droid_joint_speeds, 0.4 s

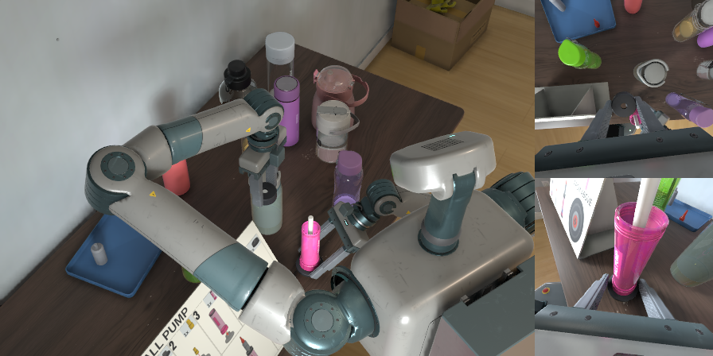R joints 17 31 -45 132 -131 71 -14, 408 12 767, 16 70 -69, 98 -22 0, 70. L joints 113 29 -101 119 -73 81 116, 487 90 1020, 1 1 -100, 48 -88 0, 53. Torso joints 665. Base. Camera -386 584 2245, 56 -32 -76, -53 -85 -3

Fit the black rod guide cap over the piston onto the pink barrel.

[0.00, 0.00, 0.00, 0.00, 0.00, 0.00, 0.00, 0.53, 0.00, -0.37, -0.02, 0.22, -0.07, -0.23, 0.89, 0.66, 0.001, 0.000, 0.000, 0.000]
